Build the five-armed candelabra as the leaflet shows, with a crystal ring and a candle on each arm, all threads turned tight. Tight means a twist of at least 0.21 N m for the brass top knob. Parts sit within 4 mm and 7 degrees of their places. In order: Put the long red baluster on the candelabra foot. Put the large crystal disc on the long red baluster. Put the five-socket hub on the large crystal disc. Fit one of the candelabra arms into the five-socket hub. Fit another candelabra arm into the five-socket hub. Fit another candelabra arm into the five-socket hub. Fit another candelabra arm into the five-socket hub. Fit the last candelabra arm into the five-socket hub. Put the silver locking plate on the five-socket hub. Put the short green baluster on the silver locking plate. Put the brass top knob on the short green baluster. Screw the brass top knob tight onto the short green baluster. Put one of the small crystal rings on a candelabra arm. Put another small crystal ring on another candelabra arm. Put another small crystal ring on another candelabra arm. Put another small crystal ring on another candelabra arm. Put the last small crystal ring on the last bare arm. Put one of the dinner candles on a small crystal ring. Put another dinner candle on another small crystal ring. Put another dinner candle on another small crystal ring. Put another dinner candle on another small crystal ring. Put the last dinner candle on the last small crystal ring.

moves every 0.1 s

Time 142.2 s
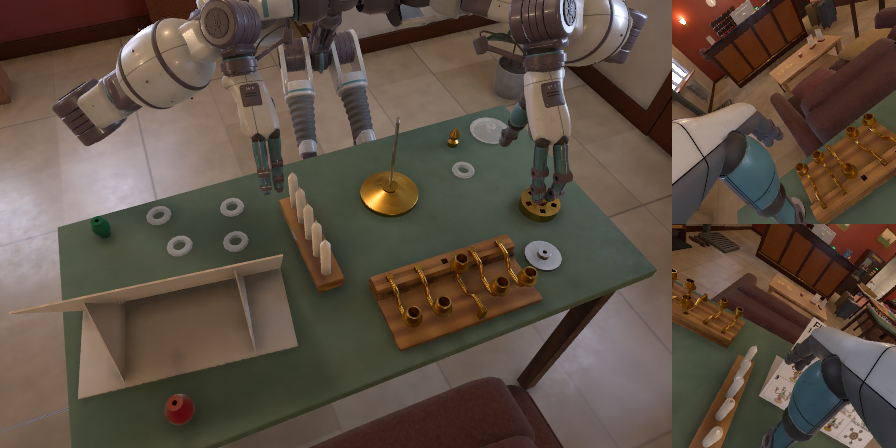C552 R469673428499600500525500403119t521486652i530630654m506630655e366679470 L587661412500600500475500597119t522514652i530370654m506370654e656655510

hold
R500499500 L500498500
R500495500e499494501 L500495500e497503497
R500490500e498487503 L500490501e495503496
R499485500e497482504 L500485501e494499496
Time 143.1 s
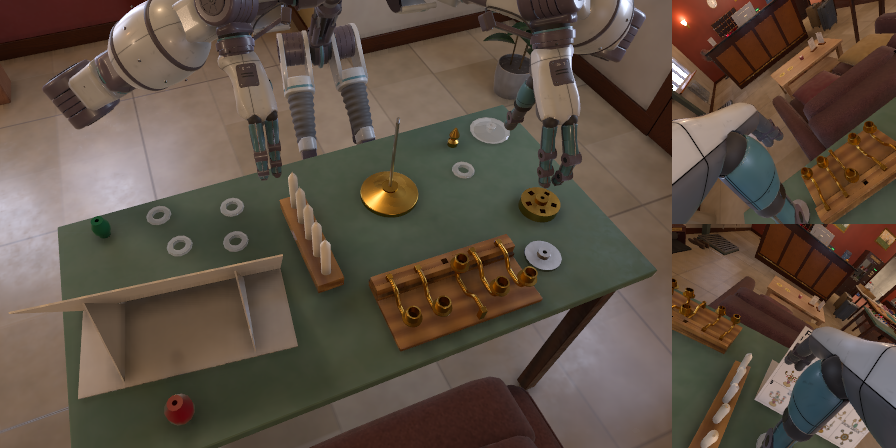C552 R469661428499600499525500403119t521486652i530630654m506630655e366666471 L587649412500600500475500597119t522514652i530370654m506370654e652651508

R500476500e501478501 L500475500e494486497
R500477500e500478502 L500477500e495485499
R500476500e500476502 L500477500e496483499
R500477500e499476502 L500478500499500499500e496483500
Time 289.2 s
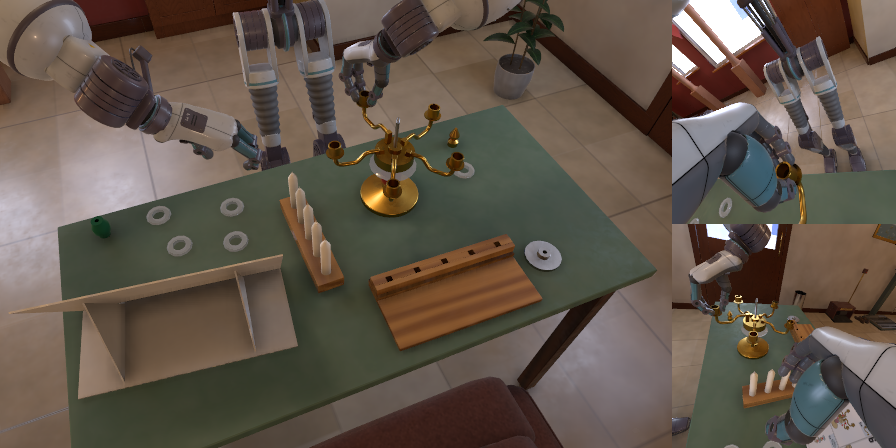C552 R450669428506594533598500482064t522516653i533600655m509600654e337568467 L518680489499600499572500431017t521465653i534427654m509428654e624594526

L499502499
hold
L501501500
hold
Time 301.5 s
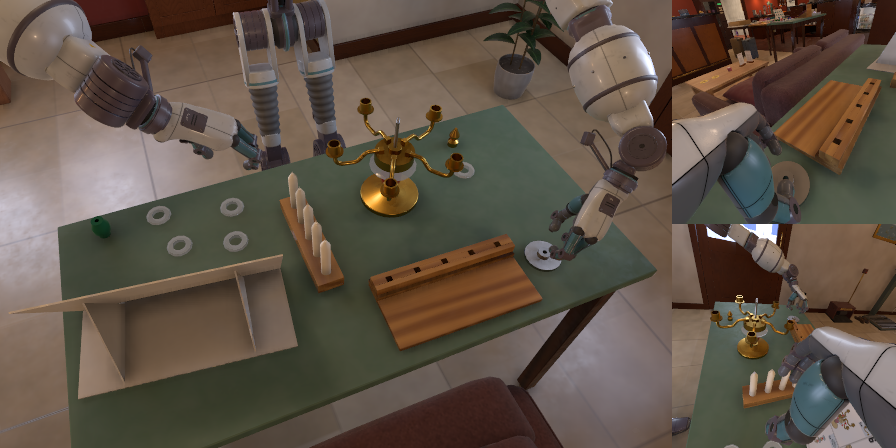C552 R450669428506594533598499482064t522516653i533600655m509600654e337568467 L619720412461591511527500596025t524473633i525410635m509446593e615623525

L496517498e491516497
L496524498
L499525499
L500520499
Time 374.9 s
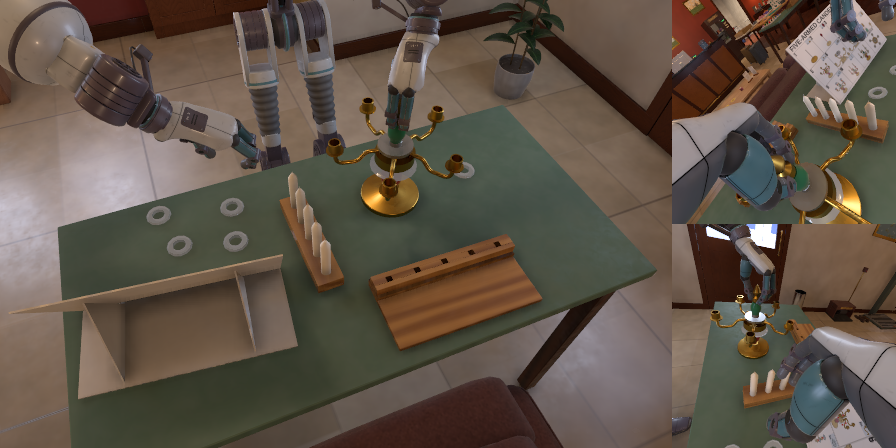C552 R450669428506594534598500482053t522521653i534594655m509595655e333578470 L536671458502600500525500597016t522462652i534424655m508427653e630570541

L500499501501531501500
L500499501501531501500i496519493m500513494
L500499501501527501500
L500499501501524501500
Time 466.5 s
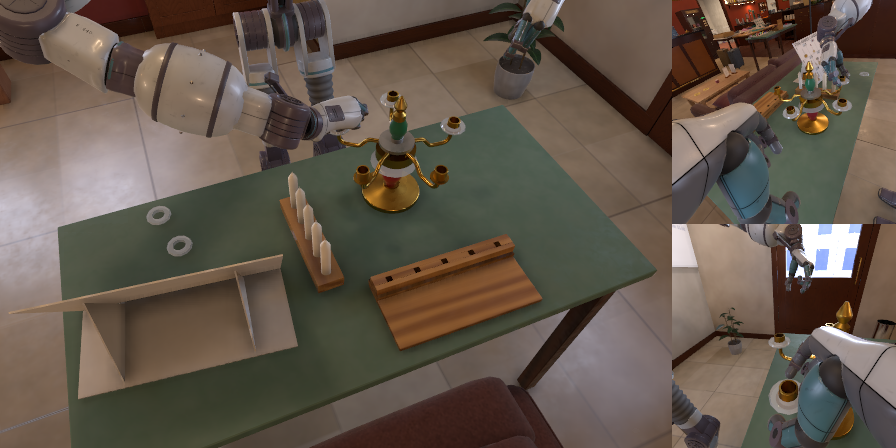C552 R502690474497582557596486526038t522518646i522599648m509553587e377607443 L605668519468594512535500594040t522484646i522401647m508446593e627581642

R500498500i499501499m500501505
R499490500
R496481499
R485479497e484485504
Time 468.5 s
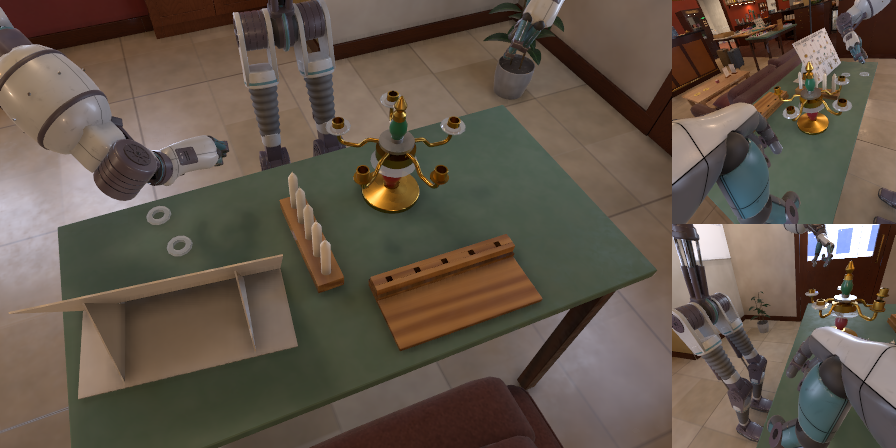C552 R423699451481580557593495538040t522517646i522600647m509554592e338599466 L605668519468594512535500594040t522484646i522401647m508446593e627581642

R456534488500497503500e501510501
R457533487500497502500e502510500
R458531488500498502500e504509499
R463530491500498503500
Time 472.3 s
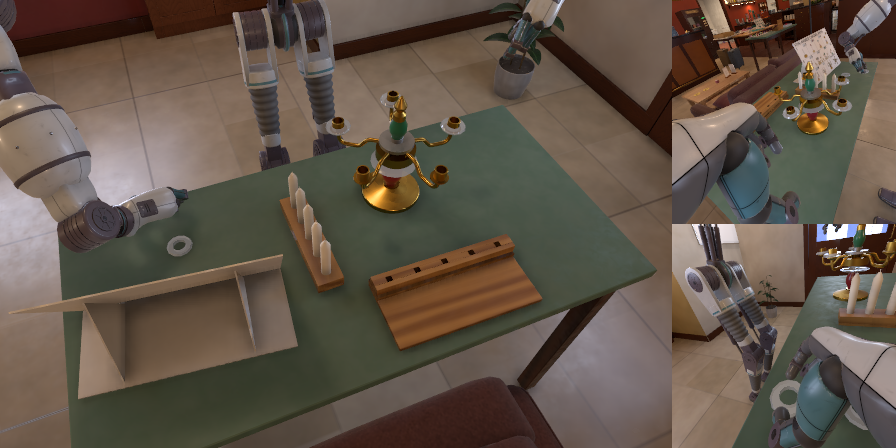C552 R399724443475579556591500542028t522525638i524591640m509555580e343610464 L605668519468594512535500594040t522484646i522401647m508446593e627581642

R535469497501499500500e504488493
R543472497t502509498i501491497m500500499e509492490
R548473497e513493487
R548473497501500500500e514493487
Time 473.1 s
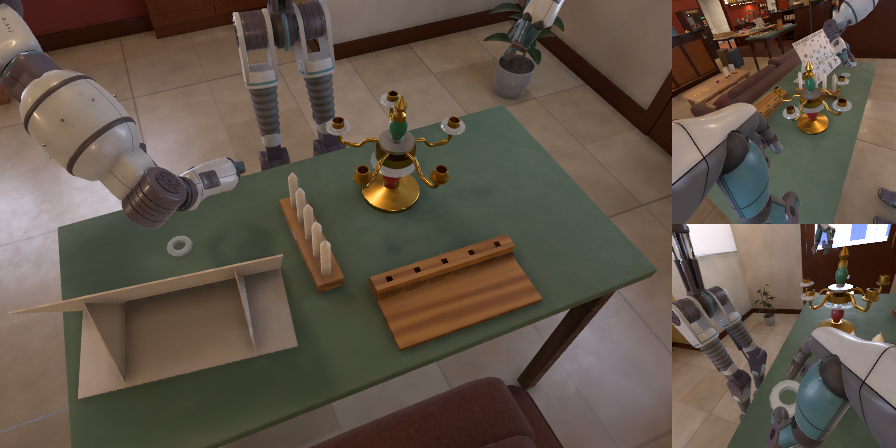C552 R436701441473578556590500544028t524524638i524591639m509555579e354602454 L605668519468594512535500594040t522484646i522401647m508446593e627581642

R547473497501500500500e522494484
R548472497e525494484
R548476498501499500500e527496484
R549476497e528495483
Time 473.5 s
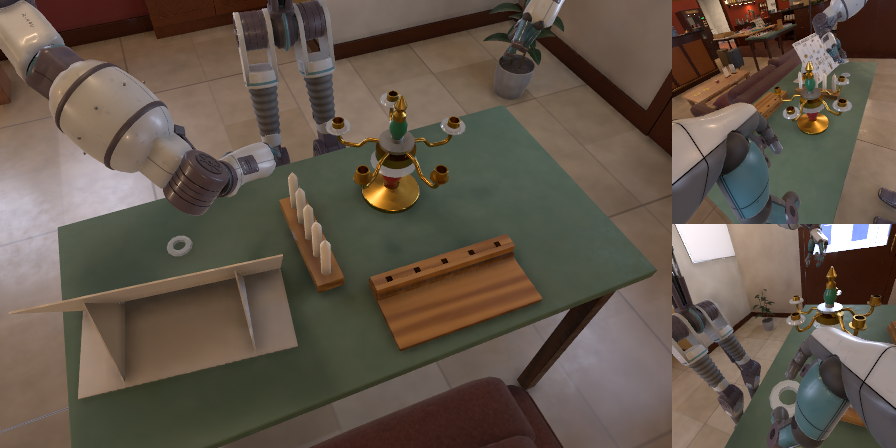C552 R456689440472578556589500545028t524524638i524591639m509555579e364600447 L605668519468594512535500594040t522484646i522401647m508446593e627581642

R550478497e531496483
R550480498500500500500e533497484
R551481497500499500500e536496484
R552485498e540499484
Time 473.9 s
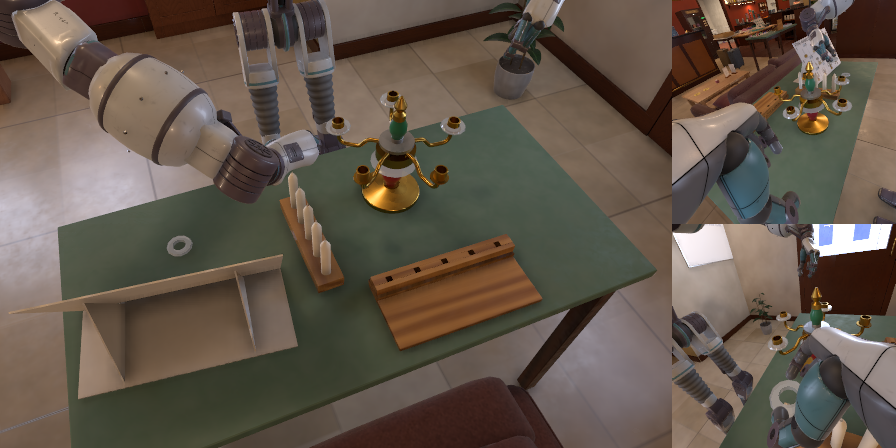C552 R477682439470577556589500546028t524524638i524591639m509555579e379598440 L605669519468594513535499594040t522484646i522401647m508446593e627581642

R553488498e541501486
R553487497500500500500e543499488
R553492498501499500500e546502489
R553494498e548504490
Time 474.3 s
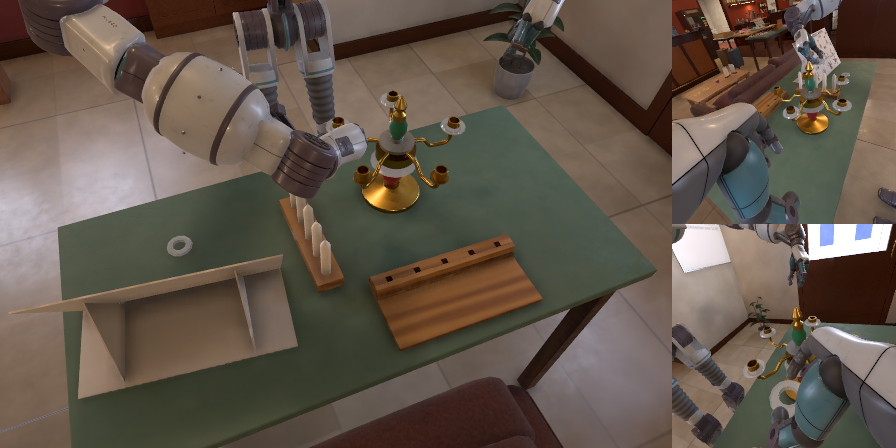C552 R500677438469576557588500547028t524524638i524591639m509555579e397598435 L605669519468594513535499594040t522484646i522401647m508446593e627581642

R554496497e549504492
R554497497e550504495
R554498498500499500500e552506497
R554499498e552513501
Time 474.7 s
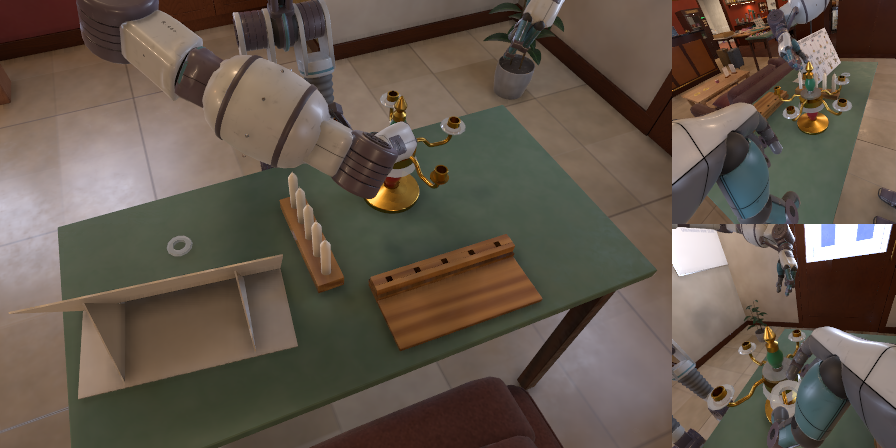C552 R522675437469576557588500548028t524524638i524591639m509555579e419600433 L605668519468594513535499594040t522484646i522401647m508446593e627581642

R554500498500499500500e552518504
R554499498e554514507
R553499498e556514510
R551500498499499500500e556516513
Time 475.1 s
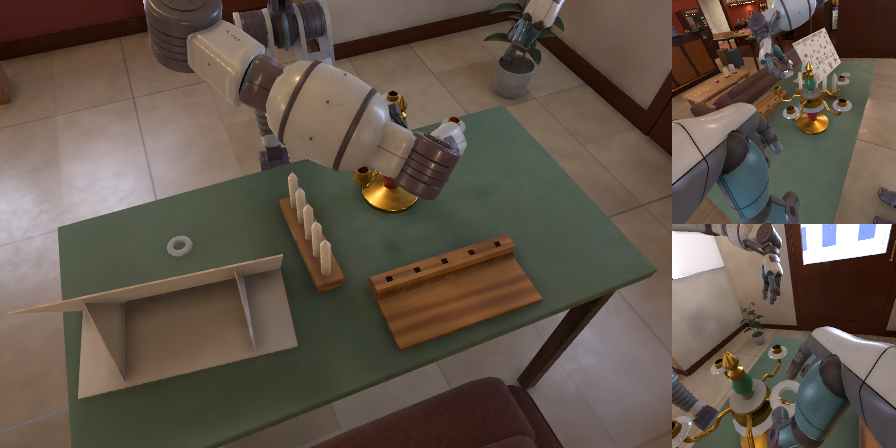C552 R545675436468576557587500549028t524524638i524591639m509555579e442607436 L605668519468594512535500594040t522484646i522401647m508446593e627581642

R542506499e551514514
R532512499e543511514
R518513498500500500500e527507510
R507516500500500500500e514508506
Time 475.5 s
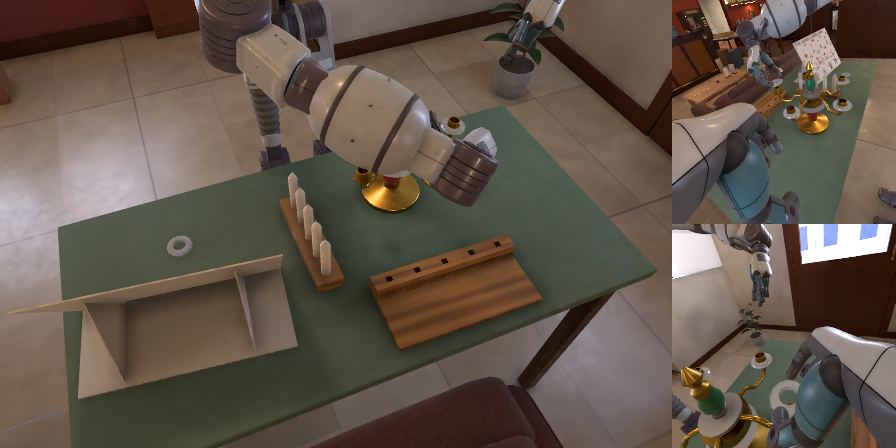C552 R557679436467575557587500550028t524524638i524591639m509555579e460611443 L606669519468594512535500594040t522484646i522401647m508446593e627581642

R500512500e503506502
hold
hold
R500502501
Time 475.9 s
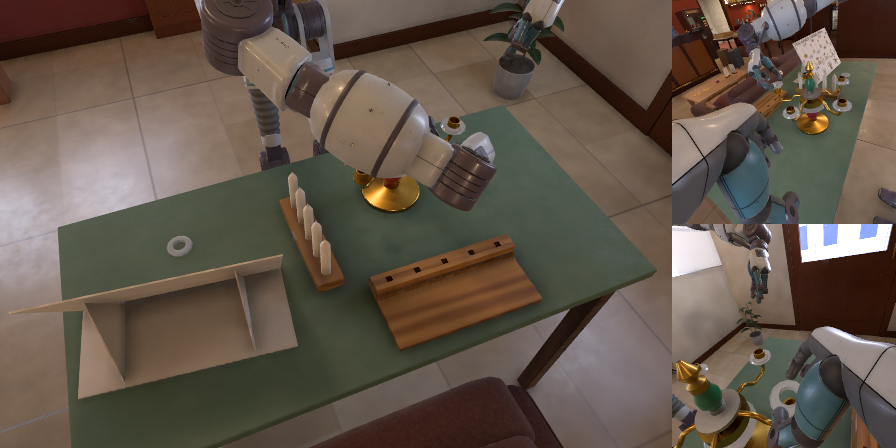C552 R557681436467576556587501550028t524524638i524591639m509555579e461613443 L605668519468594512535500594040t522484646i522401647m508446593e627581642

hold
hold
R499501499498500499500
R498502498497500498500
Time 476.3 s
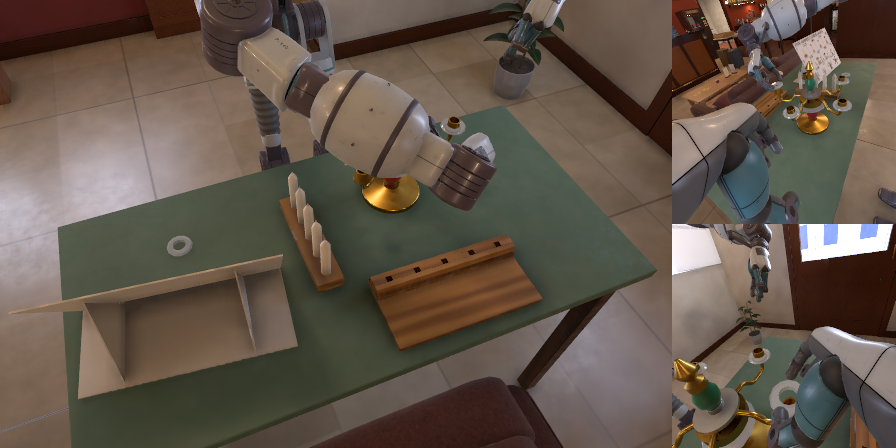C552 R557682436468577555587501550028t524524638i524591639m509555579e461613443 L605668519468594512535500594040t522484646i522401647m508446593e627581642

R498502498497500498500
R499502498498500498500
R499502498498500499500
R499502498498500499500
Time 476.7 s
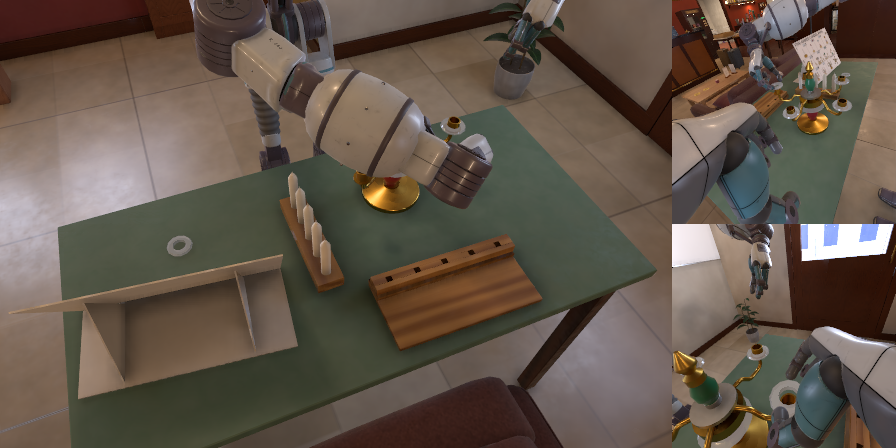C552 R556683435470579553587500550028t524524638i524591639m509555579e458613442 L605668519468594512535500594040t522484646i522401647m508446593e627581642

R499501499498500499500
hold
hold
hold
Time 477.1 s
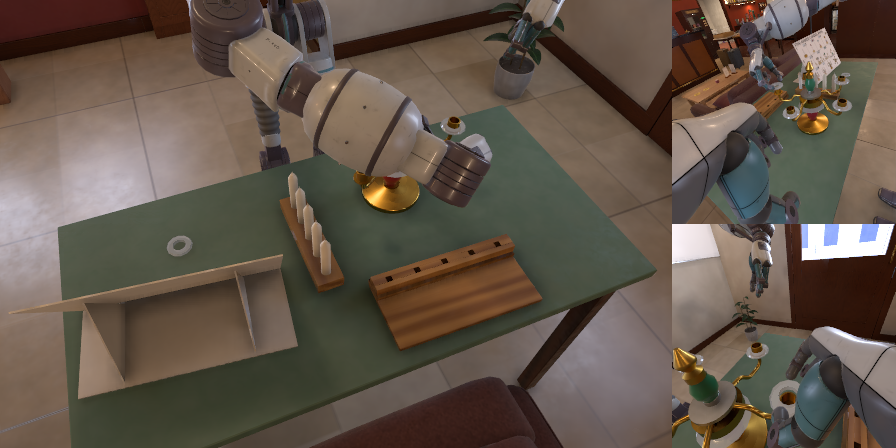C552 R556683435470580551587500550028t524524638i524591639m509555579e457612442 L605668519468594512535500594040t522484646i522401647m508446593e627581642

R500503500
R500505500
R500506501
R500504500
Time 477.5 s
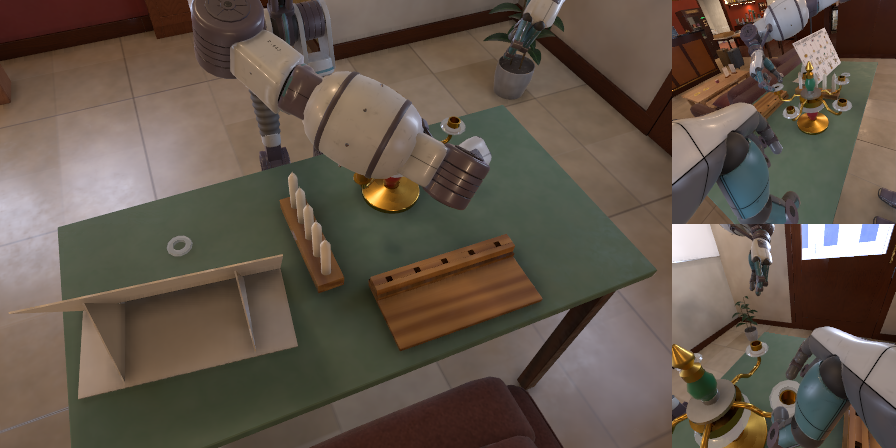C552 R556685435470580552587500550028t524524638i524591639m509555579e458614442 L605668519468594512535500594040t522484646i522401647m508446593e627581642

R500503500
hold
hold
hold
R499504500501500501500
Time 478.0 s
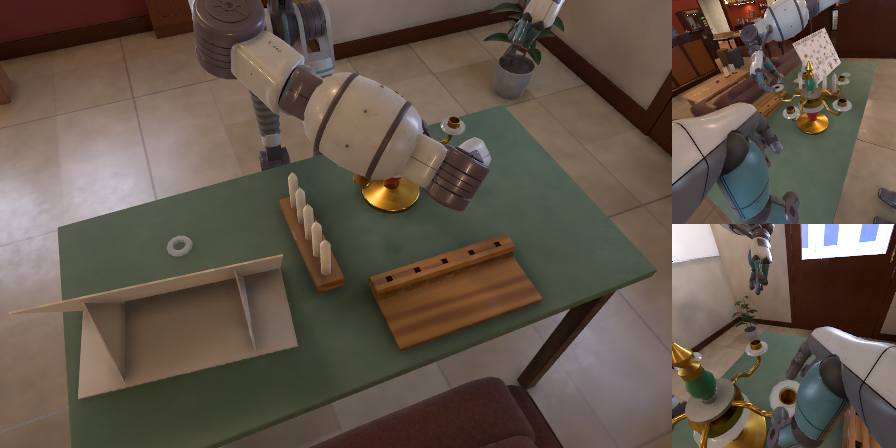C552 R556685435470580552587500550028t524524638i524591639m509555579e458614442 L605668519468594512535500594040t522484646i522401647m508446593e627581642

R499508500
R499511501
R499509501
hold
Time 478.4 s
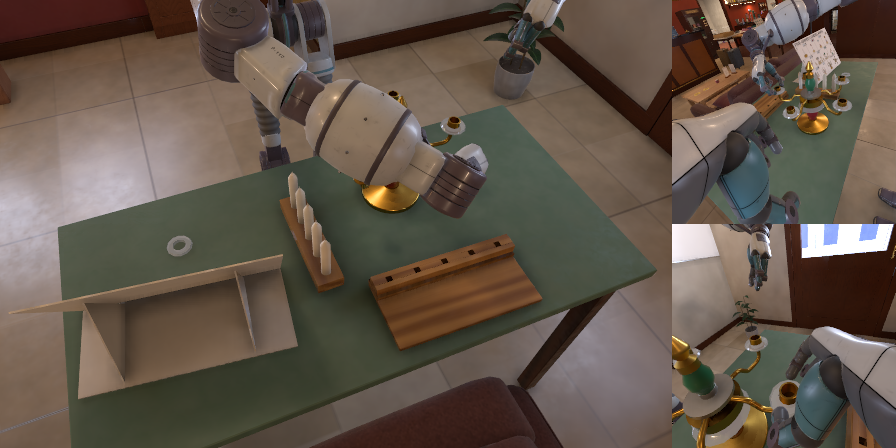C552 R556689435470580552587501550028t524525638i524591639m509555579e459616443 L605668519468594512535500594040t522484646i522401647m508446593e627581642

R500501500
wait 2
Rt500507498i501494498
Rt500502499i500498499
Rt500500501i500500501
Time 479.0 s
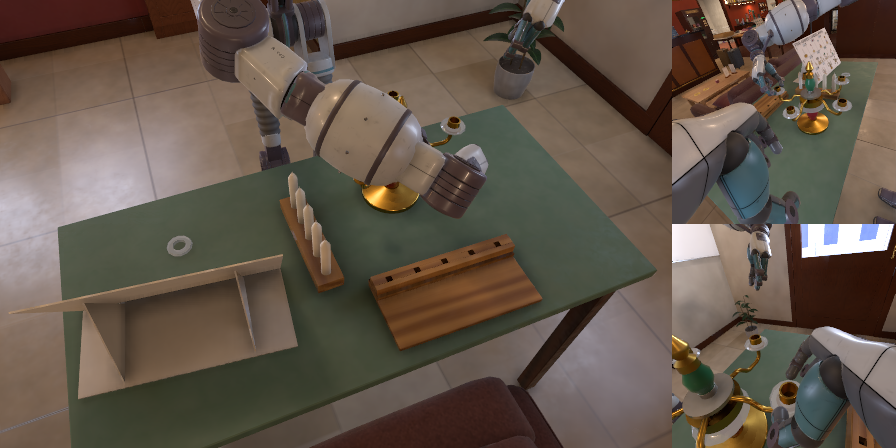C552 R556689435470580552587501550029t524524638i524591640m509555579e459617443 L605668519468594512535500594040t522484646i522401647m508446593e627581642

Rt500499502i500501502
Rt498499502i500501503
Rt498499502i499502503
Rt497496507i499502506
Rt498497506i498503506
Rt498498504i498502505
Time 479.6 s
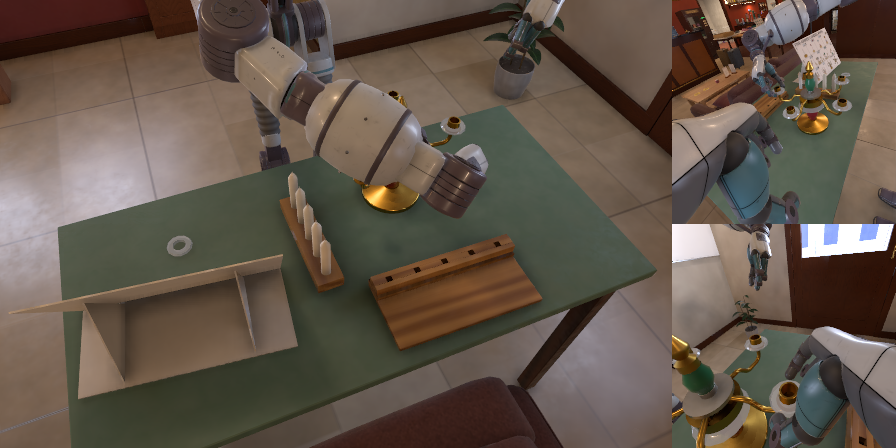C552 R556689435470580552587501550035t521520646i522596648m509555579e459617443 L605668519468594512535500594040t522484646i522401647m508446593e627581642

Rt500500501
Rt501500500i500499499
hold
Rt501499500m500500501
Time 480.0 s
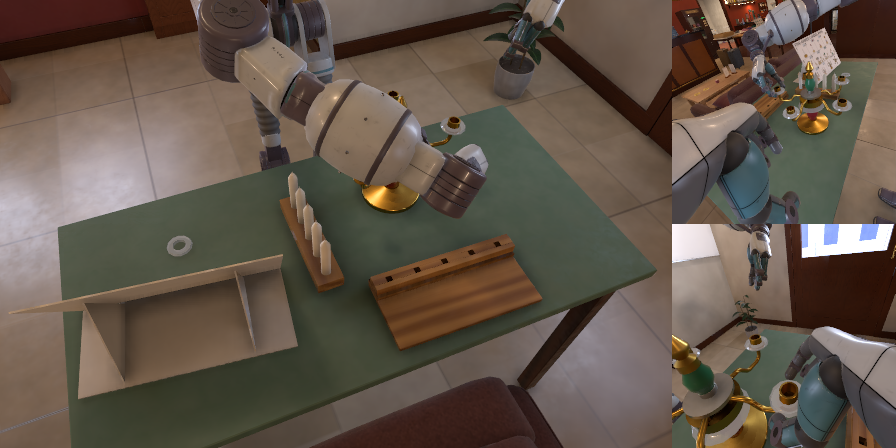C552 R556689435470580552587501550035t521520646i522595648m509555579e459617443 L605668519468594512535500594040t522484646i522401647m508446593e627581642

hold
R500498500t500499501
R500490500
R498482498500501500500e492487494
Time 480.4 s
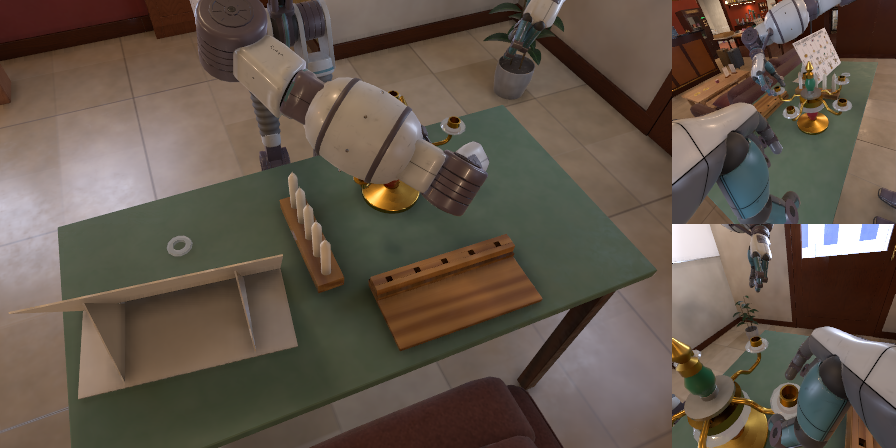C552 R556687435470580552587501550036t522519647i522595648m509555580e459616443 L605668519468594512535500594040t522484646i522401647m508446593e627581642

R487479493500503500500t500499499i500502499m500499506
R473482488500506500500i500503500m500498509
R459489484500508500500t500498499i500503500m500499509
R450495480501510500500i500502500m500500506e438494488
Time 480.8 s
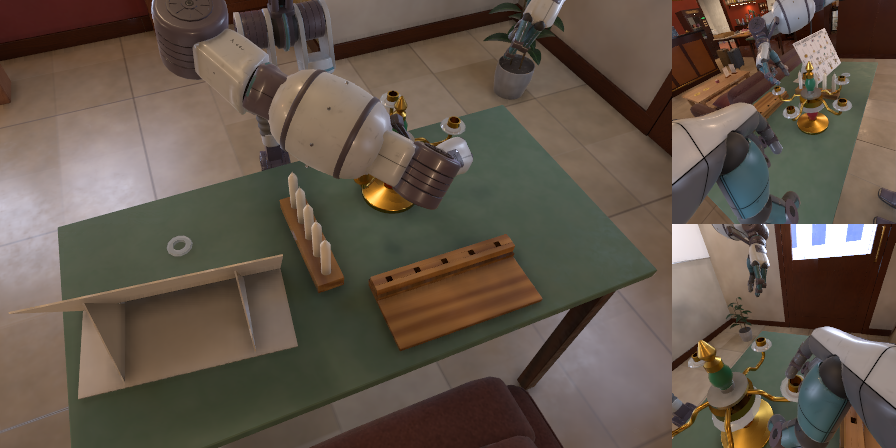C552 R544680430474580554591501542038t522517646i522598647m509554589e444611438 L605669519468594512535500594040t522484646i522401647m508446593e627581642

R446499479501511500500m500501504e436495491
R446500480501511500500i500501500e437496495
R447500480501511500500e440497499
R447500480501511500500m500500501e442497503
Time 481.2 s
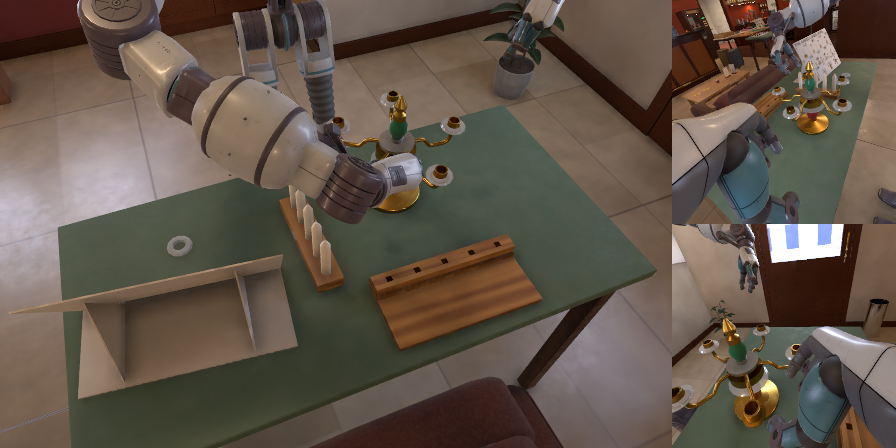C552 R522680421483580558596501527040t522517646i522599647m509554592e418609435 L605668519468594512535500594040t522484646i522401647m508446593e627581642

R446501481500511500500e444498506
R446503483500511499500e445498508
R445505485501511499500e447498511
R445508487501511500500e449500513
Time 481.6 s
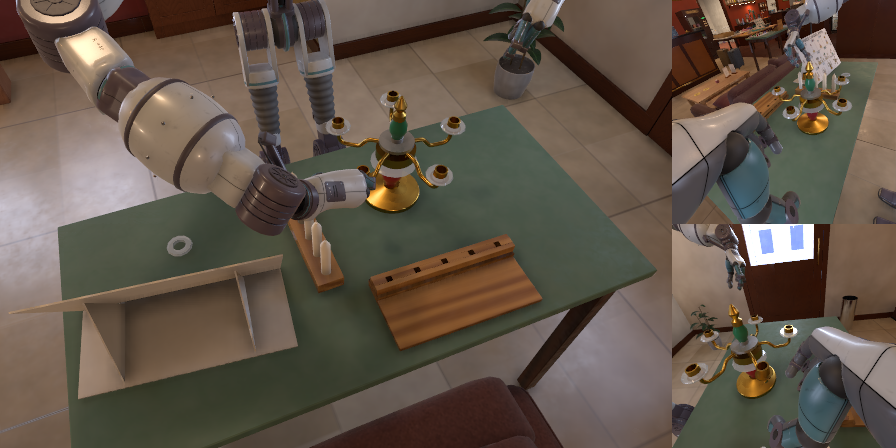C552 R499682414493580560599500511040t522517646i522599647m509554593e394608438 L605668519468594512535500594040t522484646i522401647m508446593e627581642

R446509489500511500500e450501515
R446513493500510500500e451502517
R446516496501510500500e453502520
R446517498501510500500e455502522
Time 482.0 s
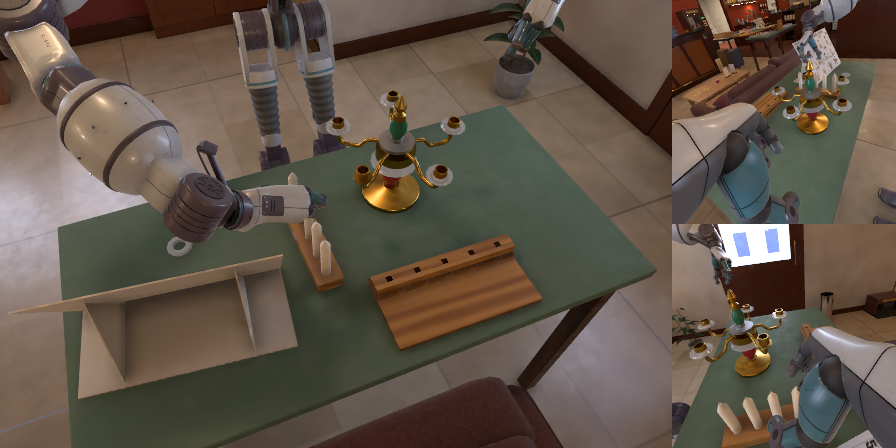C552 R478687411503579561600500495040t522517646i522599647m509554593e373608444 L605668519468594512535500594040t522484646i522401647m508446593e627581642

R447519499500510500500e457502523
R448523503500510500500e459503525
R449525505500510500500e461504526
R450524507500510500500e464503526
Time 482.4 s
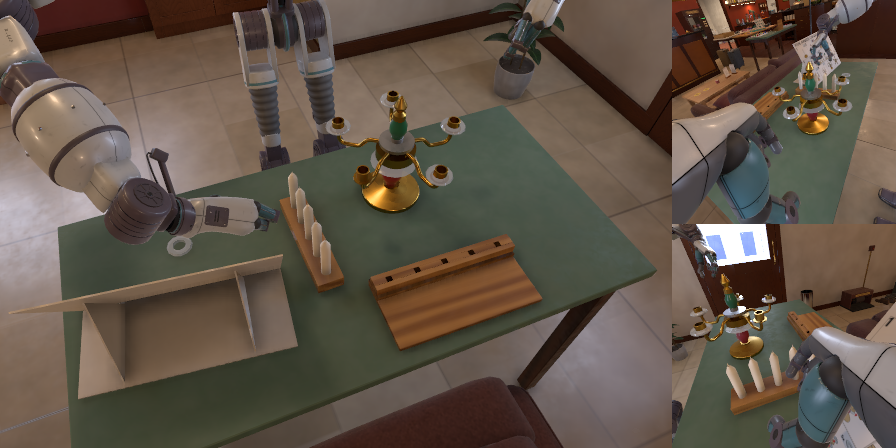C552 R456696412512580559598500480040t522517646i522599647m509554593e356609454 L605668519468594512535500594040t522484646i522401647m508446593e627581642

R451527509500509500500e467504526
R451526509500509500500e469503526
R451527509500509500500e472503526
R451528509500510500500e474502525
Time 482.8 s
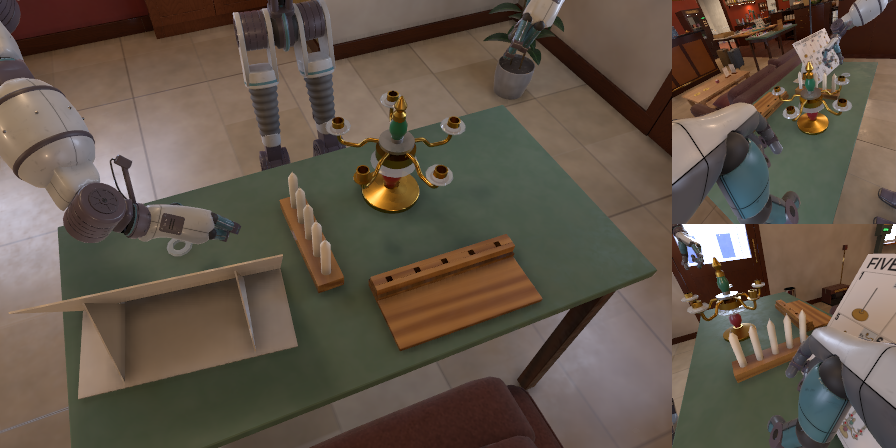C552 R436708416520579557595500467040t522517646i522599647m509554593e342611465 L605668519468594512535500594040t522484646i522401647m508446593e627581642

R452527508500509500500e476502524
R453526509500509500500e479502522
R459522508500508500500
R466517506500507500500
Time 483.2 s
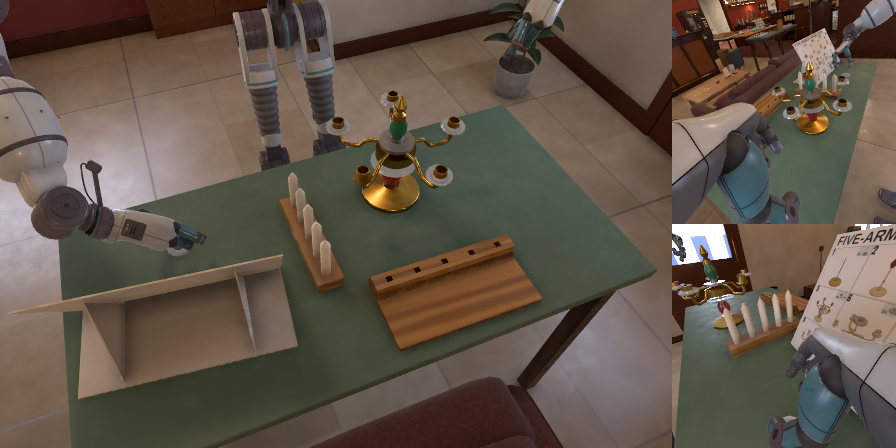C552 R418717418528579554590499456040t522517646i522599647m509554593e333611475 L605668519468594512535500594040t522484646i522401647m508446593e627581642

R475516506500505500500
R483511503500503500500
R491505501
hold
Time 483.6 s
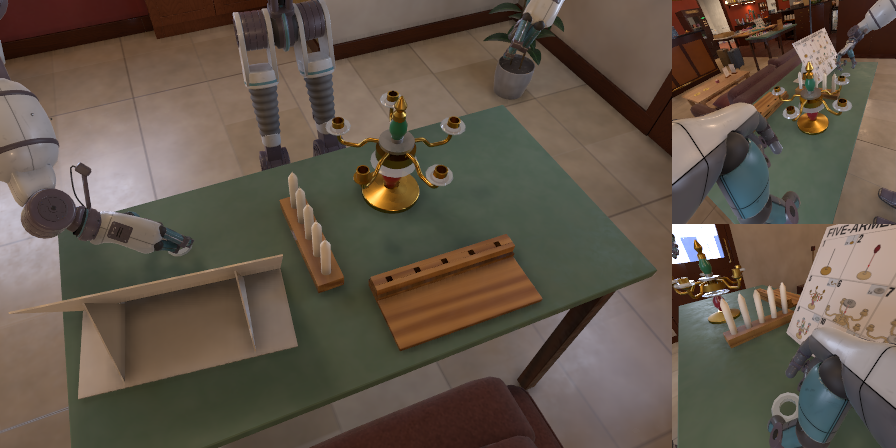C552 R412721420530579554588499452040t522517646i522599647m509554593e331613478 L605668519468594512535500594040t522484646i522401647m508446593e627581642

R500500500
hold
R500501500t500501497i500499497
R502507500500501500500t501503497i500499500
R504513500t500506499i500494499m500500498
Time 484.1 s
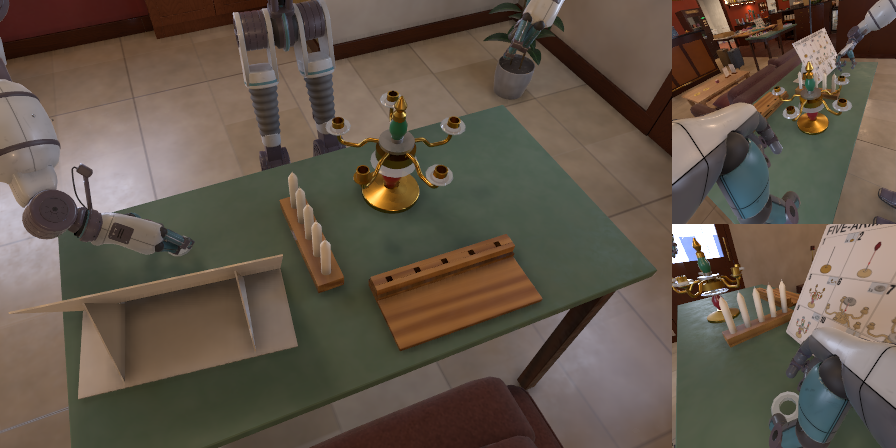C552 R412723420530579553588499452037t522519643i522598646m509554593e331613478 L605668519468594512535500594040t522484646i522401647m508446593e627581642

R504518501t501502496i501498496m499500500e506515499
R501520500t500503500i500496499m500500499e506519501
R500519501t501507499i501493499m500500496e505518502
R499515501t500499500i500501500m500500501e504513501
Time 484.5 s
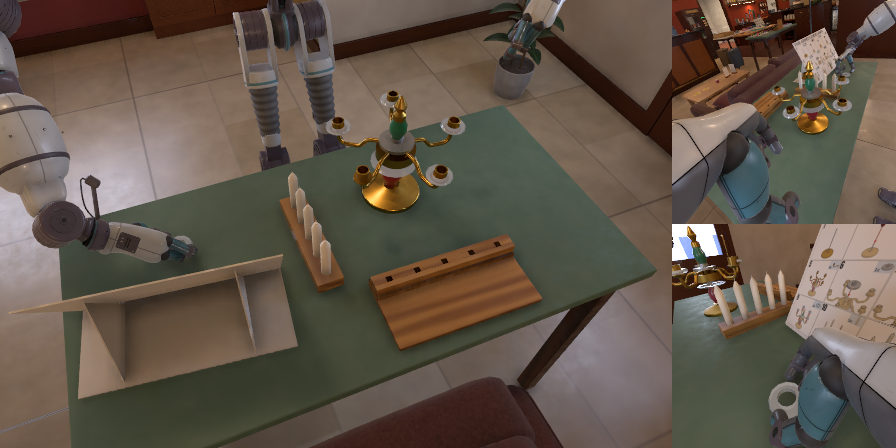C552 R413731420530579554588499452028t523525642i523591644m508554590e333620478 L605669519468594512535500594040t522484646i522401647m508446593e627581642

R500507500500500500500t500502499i500499498m500499500e502507501
Rt500499499i500501499m500500498
hold
Ri500499499m500500497
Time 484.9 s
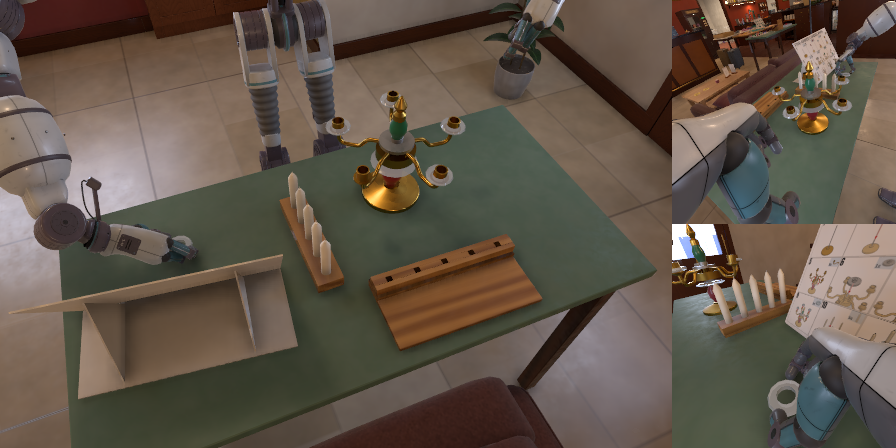C552 R413732420530579553588499452031t524523641i524593643m508554588e334622478 L605668519468594512535500594040t522484646i522401647m508446593e627581642

R500502501t499501499m500500497
R501502501m500500498
R501503501i500499499
R501504502t499502499
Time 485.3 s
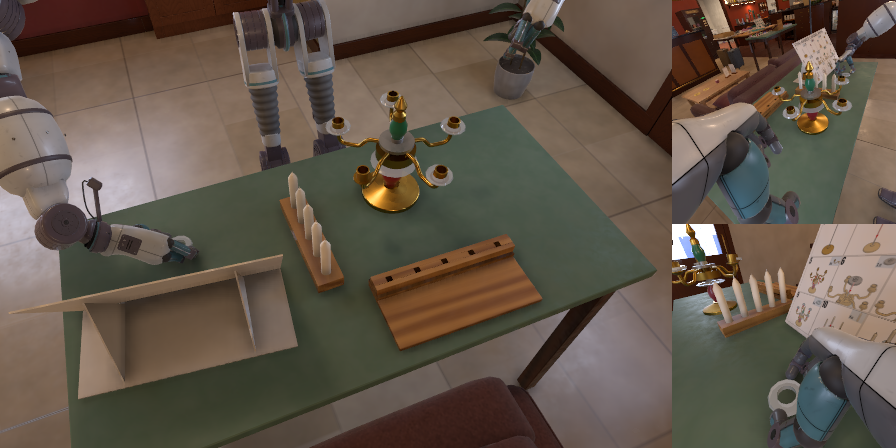C552 R413732420530579553588499452031t524522640i524593641m508554586e334622478 L605668519468594512535500594040t522484646i522401647m508446593e627581642

R501505502m500500501
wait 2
Rt498503500i500498500m500500499
Rt499504499i501497499
hold
R501502502t499506499i501495499m500500498
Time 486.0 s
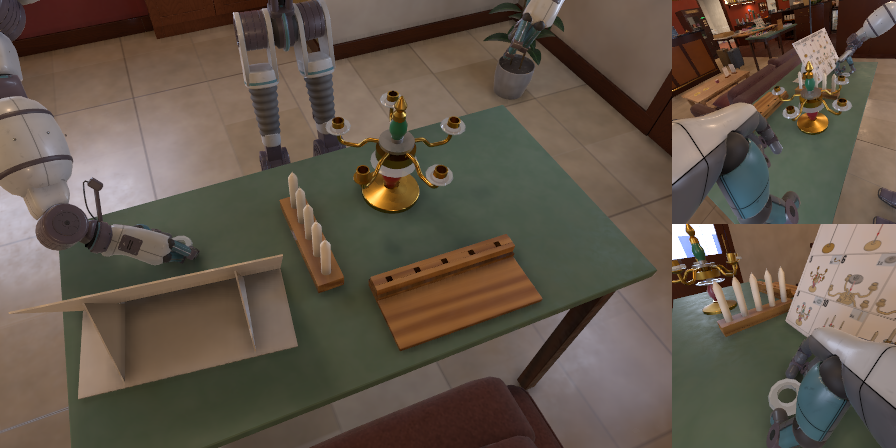C552 R413733420530579553588500452031t524523639i524593640m508554586e334622478 L605669519468594512535500594040t522484646i522401647m508446593e627581642

R501501502
R500498501t499507498i501494498m500501498
R501490500
R503481499
